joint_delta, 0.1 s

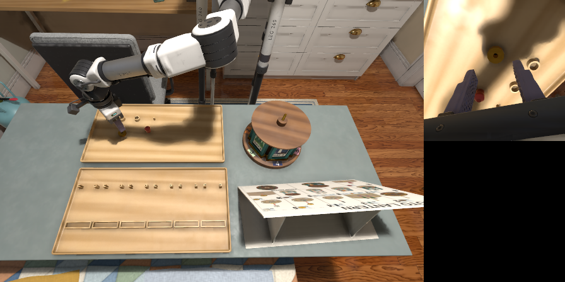R joints -8 101 109 95 80 71 -51, 672 -316 880, -1 1 -100, -53 -85 0, 50. Torso joints 680. Base. Camera 1018 111 1509, -50 -11 -86, -25 97 2

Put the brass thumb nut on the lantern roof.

R515482519486519483474500 B500500500
